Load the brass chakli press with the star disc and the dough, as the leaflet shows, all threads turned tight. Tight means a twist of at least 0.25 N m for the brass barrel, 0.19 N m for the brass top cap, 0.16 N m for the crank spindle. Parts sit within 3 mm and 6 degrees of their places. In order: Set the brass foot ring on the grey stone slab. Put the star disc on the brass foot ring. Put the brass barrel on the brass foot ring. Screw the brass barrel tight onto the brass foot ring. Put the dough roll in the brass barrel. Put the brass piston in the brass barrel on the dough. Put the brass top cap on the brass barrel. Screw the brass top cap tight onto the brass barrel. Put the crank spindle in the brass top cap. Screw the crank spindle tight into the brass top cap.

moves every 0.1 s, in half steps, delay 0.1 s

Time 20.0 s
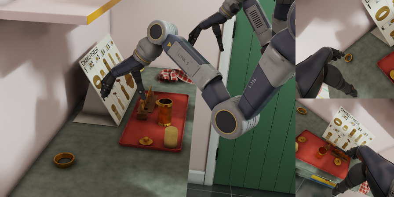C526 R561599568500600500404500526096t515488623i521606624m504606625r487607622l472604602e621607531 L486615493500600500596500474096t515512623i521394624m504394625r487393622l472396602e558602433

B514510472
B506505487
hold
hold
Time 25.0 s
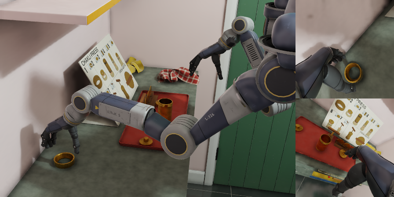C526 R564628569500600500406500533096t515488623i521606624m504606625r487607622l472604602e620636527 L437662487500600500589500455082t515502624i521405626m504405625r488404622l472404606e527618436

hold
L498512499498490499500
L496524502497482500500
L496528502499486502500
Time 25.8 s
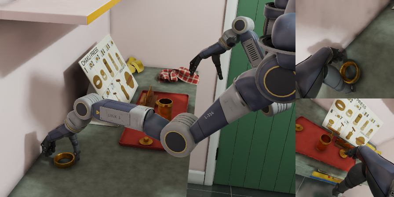C526 R564628569500600500406500533096t515488623i521606624m504606625r487607622l472604602e620637527 L436670488500600499593500463082t515502624i521405626m504405625r488404622l472404606e527618437

L501520498
L502512497
L501502498
hold
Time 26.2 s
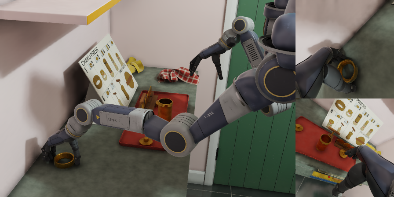C526 R564628569500600500406500533096t515488623i521606624m504606625r487607622l472604602e620637527 L436674488500600499593500463082t515502624i521405626m504405625r488404622l472404606e527617437

Lt500496500i500503500m500504500r500504500l500504501
Lt500488500i500511500m500512500r500512500l500511503
Li500511500m500512500r500512500l500509502
Lt500491500i500510500m500505500r500505500l500507501
Lt500501500i500504500m500499500r500503500
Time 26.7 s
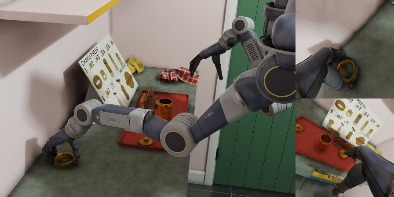C526 R564628569500600500406500533096t515488623i521606624m504606625r487607622l472604602e620637527 L436674488500600499593500463064t515493625i521414626m504414625r488414622l472413609e527617437

Lt500494500i500502500m500502500r500503500l500503500
Lt500486499i500505499m500505499
Lt501478498i500509499m500507499
L501496498t501480498m500506499
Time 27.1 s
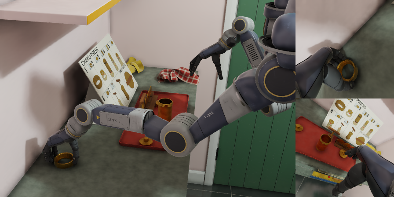C526 R564628569500600500406500533096t515488623i521606624m504606625r487607622l472604602e620637527 L436675488500600499593500463062t515491624i521415625m504414625r488418622l472417609e527617437

L501482498t501479498i499512500m500509499r500503500l500502500
L501466498
L501456498
L501452498
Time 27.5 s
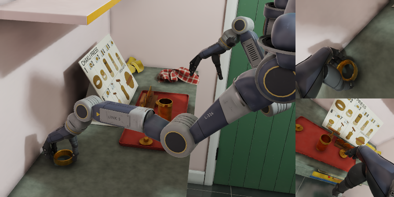C526 R564628569500600500406500533096t515488623i521606624m504606625r487607622l472604602e620637527 L436670488500600499593500463060t516491624i521415626m504415625r488421622l472419609e527618437

L501456498
L501464498
L501480498
hold
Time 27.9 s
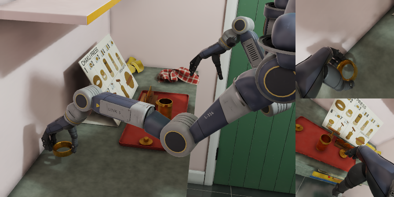C526 R564628569500600500406500533096t515488623i521606624m504606625r487607622l472604602e620637527 L436662488500600499593500463060t516491625i521415626m504415625r488421622l472419609e527617437

hold
hold
L515484496
L532472496
L559474494
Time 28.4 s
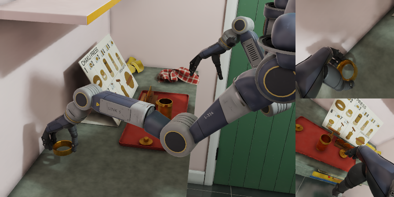C526 R564628569500600500406500533096t515488623i521606624m504606625r487607622l472604602e620637527 L437661488500600499593500463060t516491625i521415626m504415625r488421622l472419609e527618437

L586482491
L602492490
L609500491
L609506491
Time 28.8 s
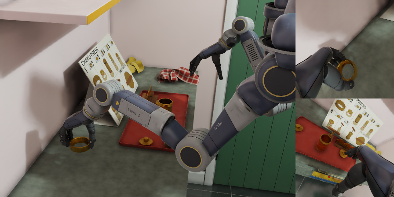C526 R564628569500600500406500533096t515488623i521606624m504606625r487607622l472604602e620637527 L456657486499600500593500463060t516491625i521415626m504415625r488421622l472419609e543630431

R501498498 L609510491501502498500t499479497i500512499
L609516491
L610520489
L607524489r500503500
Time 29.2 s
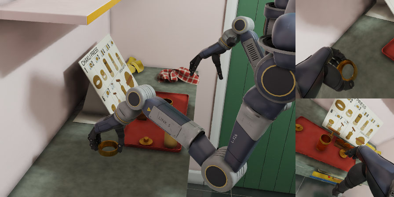C526 R564628569500600500406500533096t515488623i521606624m504606625r487607622l472604602e620636528 L477660484500600500593500463060t515491624i521415626m504415625r488421622l472419609e556636424

L603528491
L588534492
L566536494
L538534496t501479498i499511499m501508499
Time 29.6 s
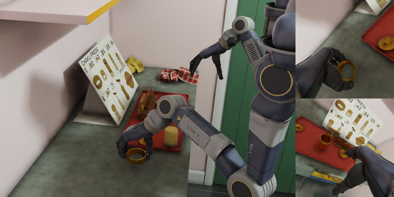C526 R564628569500600500406500533096t515488623i521606624m504606625r487607622l472604602e620636528 L499666482500600500593500463060t514491624i521416626m504415625r487422622l472419609e570639414

L515528496
L506524499
L503520500
L501510498
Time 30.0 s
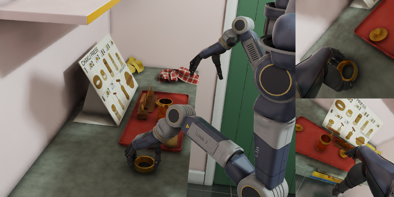C526 R564628569500600500406500533096t515488623i521606624m504606625r487607622l472604602e620636528 L504673482500600500593500463060t515491624i521416625m504415625r487422622l472419609e574639410

Lt501485499i500508500m500506499r500501500
Lt500495500i500503500m500502500
Lt500501500i500499500m500499500r500499500l500499500
Lt500502500i500498500m500498500r500498500l500497500
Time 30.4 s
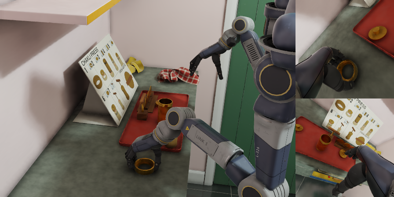C526 R564628569500600500406500533096t515488623i521606624m504606625r487607622l472604602e620636528 L504674482500600500593500463063t515493624i521415626m504414626r487422622l472419609e574639410

Lt500503500i500497500m500496500r500496500l500496500
Lt500503500i500496500m500495500r500495500l500496500
L501500498t500508500i500492500m500493500r500485500l501490498
Lt500506500
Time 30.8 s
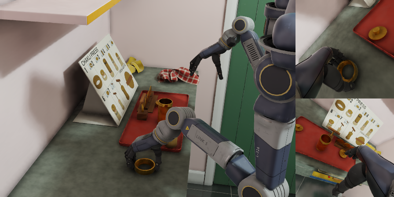C526 R564628569500600500406500533096t515488623i521606624m504606625r487607622l472604602e620636528 L504674482500600500593500463070t515496624i521411626m504410626r487417622l472414609e574639410

hold
hold
hold
hold
L501480498
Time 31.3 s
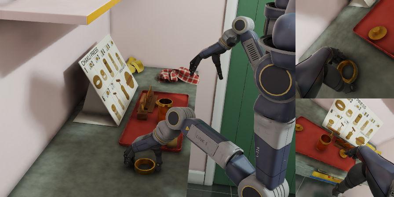C526 R564628569500600500406500533096t515488623i521606624m504606625r487607622l472604602e620636528 L504674482500600500593500463080t515501624i521406626m504406625r487405622l473407607e574639410

L501458498
L501440498
L501432498
L501440498
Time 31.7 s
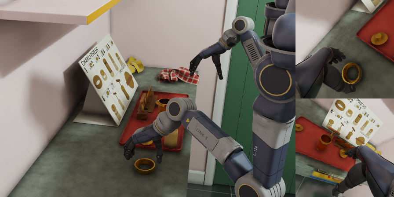C526 R564628569500600500406500533096t515488623i521606624m504606625r487607622l472604602e620636528 L504665482500600500593500463080t515501624i521406626m504406625r487405622l473407607e573639411

L501456498
L501476498
hold
hold
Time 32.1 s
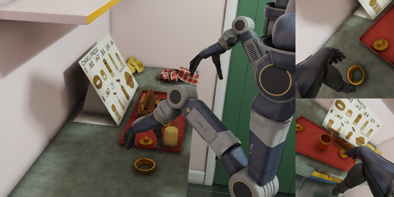C526 R564628569500600500406500533096t515488623i521606624m504606625r487607622l472604602e620636528 L504657482500600500593500463080t515501624i521406626m504406625r487405622l473407607e570639414

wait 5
B500500498
L500500497 B501501492
B501501489
L501500498
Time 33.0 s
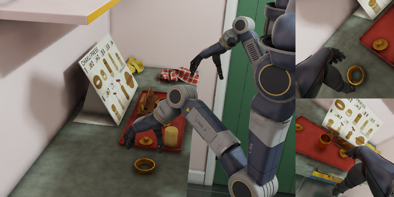C526 R565628569500600500406500535096t515488623i521606624m504606625r487607622l472604602e621636527 L504657483500600500592500461080t515501624i521406626m504406625r487405622l473407607e568639415

hold
hold
hold
hold
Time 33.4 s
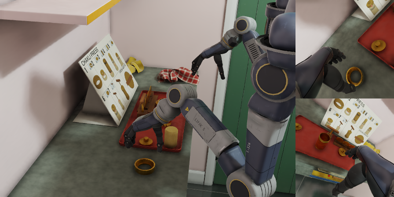C526 R566628570500600500406500535096t515488623i521606624m504606625r487607622l472604602e622636527 L504657484500600500592500461080t515501624i521406626m504406625r487405622l473407607e568639415

hold
Rr500499500
Ri501500500m501500500r500480501l501492504
Ri502500500m502500500r501448487l503463506
Ri502500500r502437457l507439486
Rr502458447l506447460
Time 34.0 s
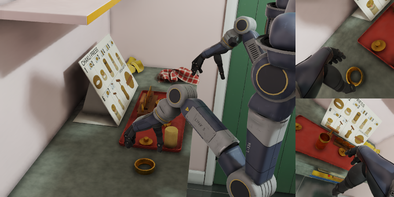C526 R566628570500600500406500535096t515488623i522605624m505606625r488568617l474580609e622636527 L504657484500600500592500461080t515501624i521406626m504406625r487405622l473407607e568639415

Rr502486461l505473456
Rr501499487l501496474
Rr500500498l500500491
Rr500500498
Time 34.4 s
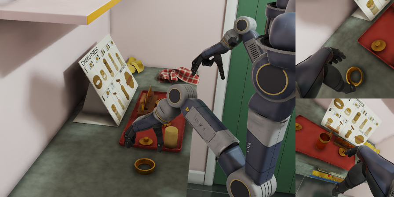C526 R566628570500600500406500535096t515488623i523606624m506606625r490540570l479539563e622636527 L504657484500600500592500461080t515501624i521406626m504406625r487405622l473407607e568639415

R500500500r500501497l500500498
R498502509r500500498l500500498
R496504519501500498500r500500498e495498511
R491506528502500497500l500500498e490498517
R487508538504500498500e487496521
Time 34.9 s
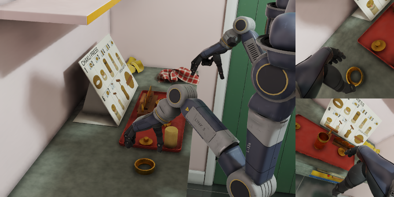C526 R565629573501600500406501535096t515488623i523606624m506606625r490540567l479539561e621636530 L504657484500600500592500461080t515501624i521406626m504406625r487405622l473407607e568639415

R483510547504500498500e485496524
R478512553504502498500e478494526
R473512557506500499500e471494529
R466512560506498499500e466494530
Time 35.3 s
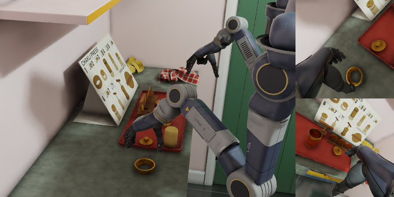C526 R561631582503600502407502536096t515488623i523606624m506606625r490540566l478539560e618635534 L504657484500600500592500461080t515501624i521406626m504406625r487405622l473407607e568639415

R458512561506498499500e459492529
R451512556e453490527
R443514550503498502500e449490522
R436516543503494502500e445488517
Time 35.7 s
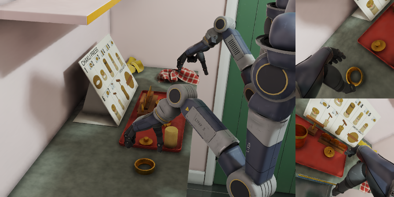C526 R551635598503600505406502534096t515488623i523606624m506606625r490540566l478539560e606632542 L504657484500600500592500461080t515501624i521406626m504406625r487405622l473407607e568639415

R432516532502492501500e442488512
R429518519500492503500e439488505
R428522509499492502500e441490499
R430522501498492503500e446488495
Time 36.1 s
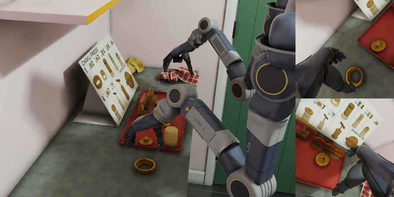C526 R535639604502600504404500529096t515488623i523606624m506606625r490540566l478539560e593630544 L504657484500600500592500461080t515501624i521406626m504406625r487405622l473407607e569639415

R433520493498492503500e450488493
R441520486496492502500e456490490
R449518482497492500500e463492490
R460514483499494502500e471494489
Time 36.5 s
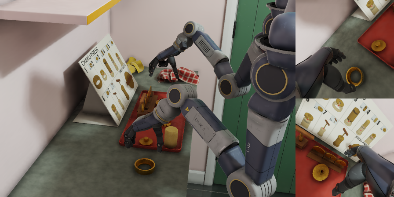C526 R522644603501600501403500523096t515488623i523606624m506606625r490540566l478539560e585628543 L504657484500600500592500461080t515501624i521406626m504406625r487405622l473407607e569639415

R473508485499494502500e479494492
R486504489
hold
hold
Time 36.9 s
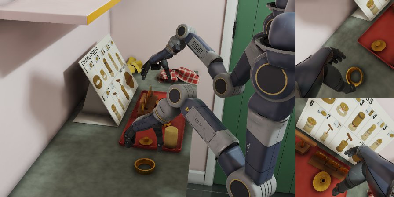C526 R515646601500600500402500519096t515488623i523606624m506606625r490540566l478539560e581627541 L504657484500600500592500461080t515501624i521406626m504406625r487405622l473407607e569639415

hold
R497506500t500504501i500493501m500496500 L501482498
R493516502500498500500t500512501i500485501m500488500 L500466497t500502500i500498500m500497500r500498500l500498500
R492518504i501486501m500488500 L499464494507502500500
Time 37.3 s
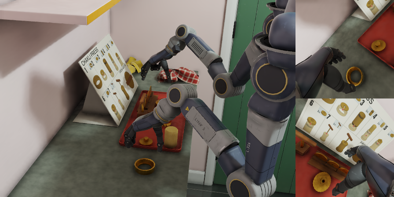C526 R515647601500600500402500519096t515489623i523604625m506606625r490540566l478539560e581627541 L504656484500600500592500461080t515501624i521406626m504406625r487405622l473407607e568639415

R493516502t500513500i501489500m500488500 L498470489517504500500i500498500l500498499
R497508500t500512500i500489500m500488500 L497484480526508499500l499497499
Rt500513500i500489500m500488500 L495494474530510497500
R502498497500500500500t500513500i500489500m500488500 L493502470532508496500
